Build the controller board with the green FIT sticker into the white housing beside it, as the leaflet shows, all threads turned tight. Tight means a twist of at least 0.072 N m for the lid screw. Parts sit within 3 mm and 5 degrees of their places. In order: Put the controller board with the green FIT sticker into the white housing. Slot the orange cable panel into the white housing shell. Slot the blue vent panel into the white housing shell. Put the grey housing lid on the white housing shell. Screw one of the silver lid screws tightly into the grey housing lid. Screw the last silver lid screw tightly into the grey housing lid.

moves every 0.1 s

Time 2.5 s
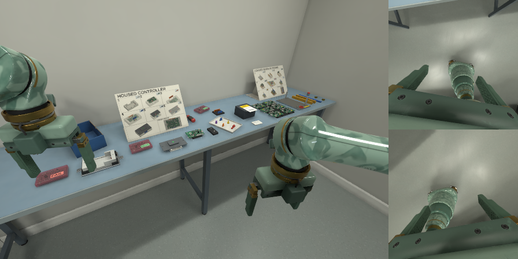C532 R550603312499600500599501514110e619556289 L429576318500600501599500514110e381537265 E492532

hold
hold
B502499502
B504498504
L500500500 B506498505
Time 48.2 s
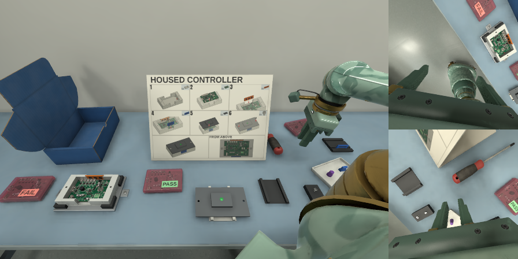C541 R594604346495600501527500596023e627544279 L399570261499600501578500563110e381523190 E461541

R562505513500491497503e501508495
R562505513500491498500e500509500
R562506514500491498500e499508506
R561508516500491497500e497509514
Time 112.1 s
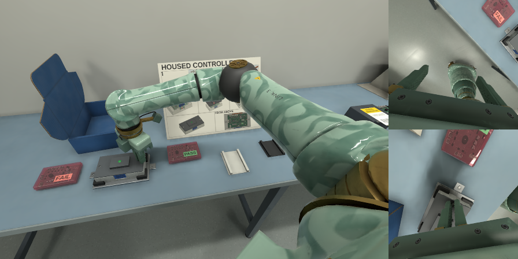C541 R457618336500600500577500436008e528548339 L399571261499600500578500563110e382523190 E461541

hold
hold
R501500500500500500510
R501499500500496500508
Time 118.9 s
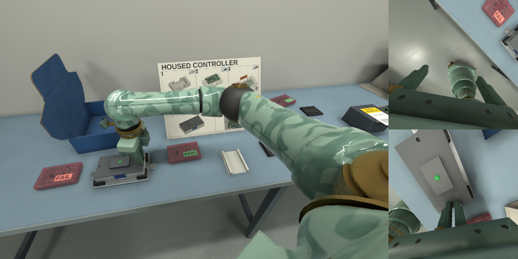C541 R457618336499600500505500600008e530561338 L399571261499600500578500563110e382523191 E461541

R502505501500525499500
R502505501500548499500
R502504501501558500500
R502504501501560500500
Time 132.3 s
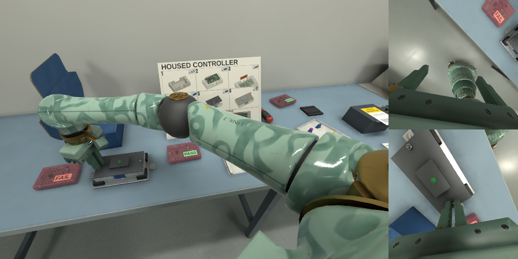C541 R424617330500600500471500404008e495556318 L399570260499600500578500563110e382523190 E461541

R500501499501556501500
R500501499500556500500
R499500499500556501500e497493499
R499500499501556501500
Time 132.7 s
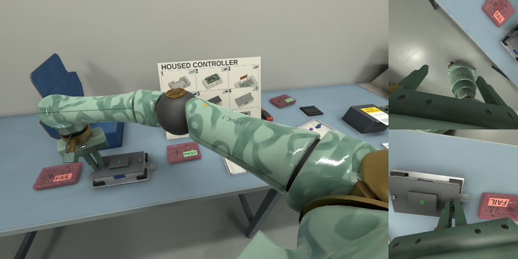C541 R424617330500600500409500459008e495554318 L399570261499600500578500563110e382523190 E461541

R499500500501556501500
R499500500500556501500
R499500500500556501500e498493499
R499500500501556501500
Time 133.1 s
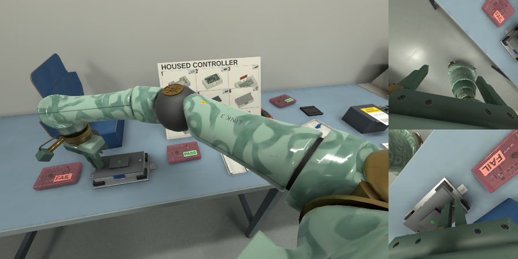C541 R424617330500600500410501543008e494551318 L399570261499600500578500563110e381523190 E461541

R498500500501556501500
R498500500501556501500
R498500501501556501500e497494497
R499500501501557501500
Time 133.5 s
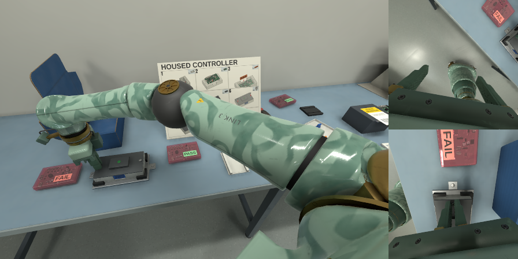C541 R424617330501600500473500596008e493549317 L399570261499600500578500563110e381523190 E461541

R499500501501556501500
R499500500500555502500e498492499
R499500501501556502500
R499500501501556501500
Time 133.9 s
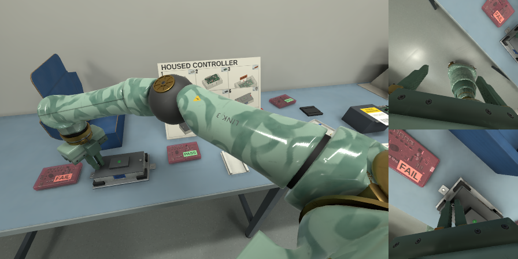C541 R424618330501600500555500583008e493546316 L398571261499600500578500563110e381523190 E461541

R499500501501556501500
R500500500501556501500
R500500500501556501500e502500502
R500500500501556501500
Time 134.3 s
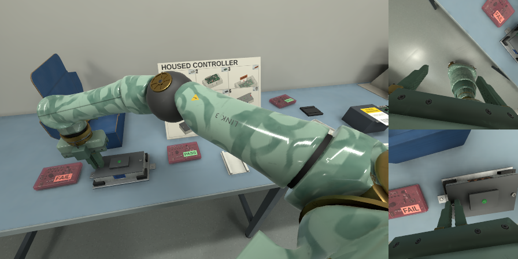C541 R424618330501600500599499512008e493545316 L399571261499600500578500563110e382523190 E461541

R500500500501556501500e501502501
R500500500501556501500
R500500500500552502500
R500500500500532501500
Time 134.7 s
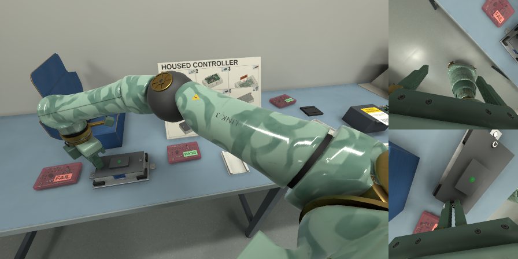C541 R424618330501600500576500435008e493544316 L399570261499600500578500563110e382523190 E461541

R500500500500511500500
hold
hold
R500499500501499500508
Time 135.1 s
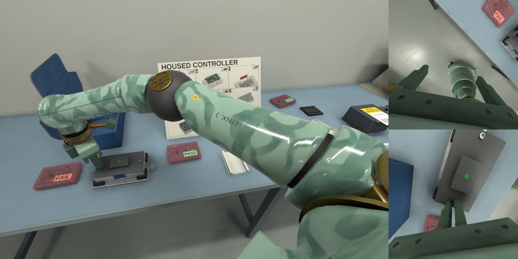C541 R424618330501600500569499428008e493544316 L399570261499600500578500563110e382523190 E461541

R500498500500496500500
R500498500500476500500
R501499499500455500500e502502503
R501499499500446500500
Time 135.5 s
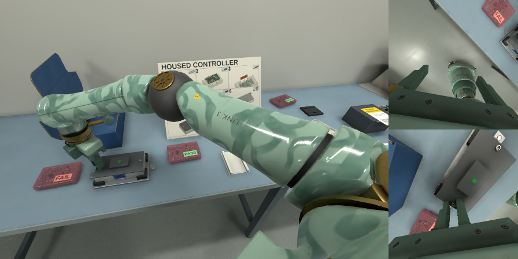C541 R424617330501600500590500456016e493545317 L399570261499600500578500563110e382523190 E461541

R500499499499443499500
R500500500499443499500
R500500500499444500500
R501500500500444499500e502504501
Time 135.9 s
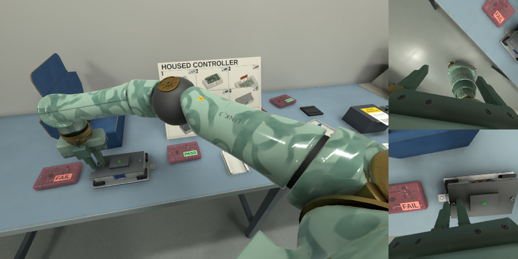C541 R424617330500600500591500540016e494548318 L399570261499600500578500563110e382523190 E461541

R501500500500444499500
R500500499500444499500
R501500499499443499500
R501499499499443500500
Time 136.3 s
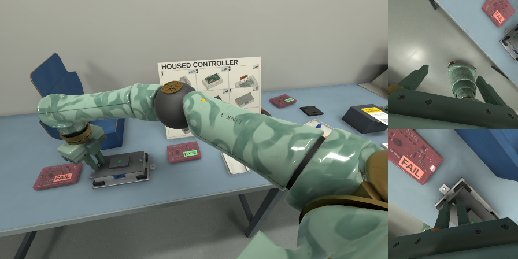C541 R424617330501600500528500596016e495551318 L399570260499600500578500563110e382523190 E461541

R501500500500444500500e501503501
R500500500500444499500
R500499499500444499500
R500500499499444499500
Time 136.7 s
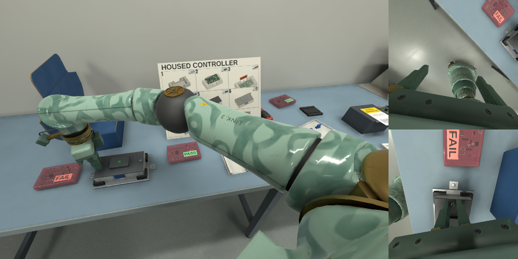C541 R424617330500600500446500584016e495554318 L399571261499600500578500563110e382523190 E461541

R501500500499444499500
R501500499500444500500
R500499500500443500500e502503502
R500499500499443499500
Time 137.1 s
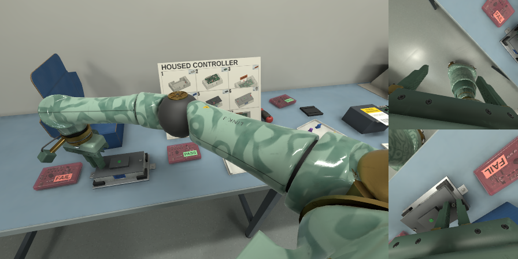C541 R424617330500600500401500514016e495556318 L399570261499600500578500563110e382523190 E461541

R500500500499444499500
R500500499499444500500
R501499499500443500500
R501499500500443500500e501502500
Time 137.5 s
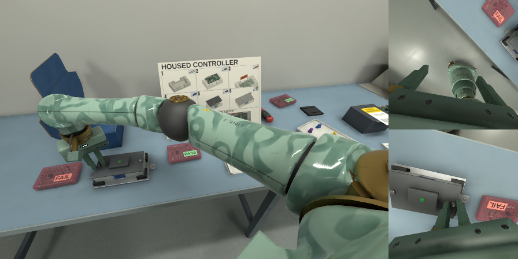C541 R424617330500600500425500433016e496558318 L399570260499600500578500563110e382523190 E461541

R501500500499443499500
R500500499499444499500
R499501499499448500500
R499502500500467500500
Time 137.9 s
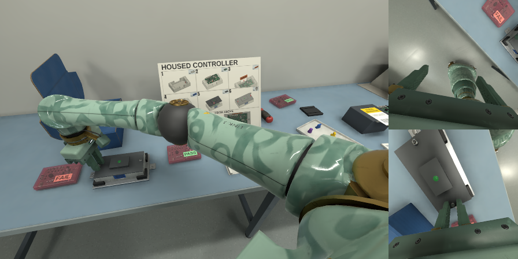C541 R424617330501600500500500400016e495560317 L399571261499600500578500563110e382523190 E461541

R500503500500489500500
hold
hold
hold
R501499499
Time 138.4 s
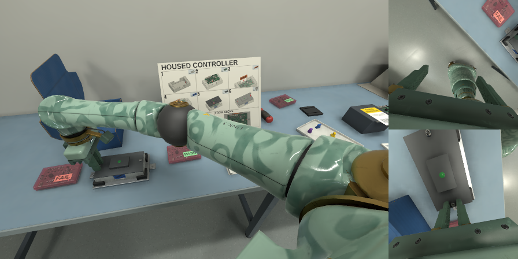C541 R424618330500600500510500401016e495561316 L399571261499600500578500563110e382523190 E461541

R501497499500501500484
R501497500
hold
hold
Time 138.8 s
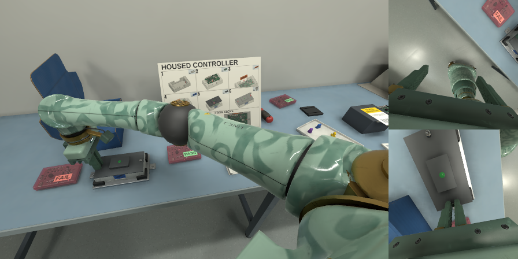C541 R424617330500600500509500400008e495561317 L399571261499600500578500563110e382523190 E461541

R500498500501504500500
R500498500501524500500
R500498499501546500500e500493501
R500499499501556501500
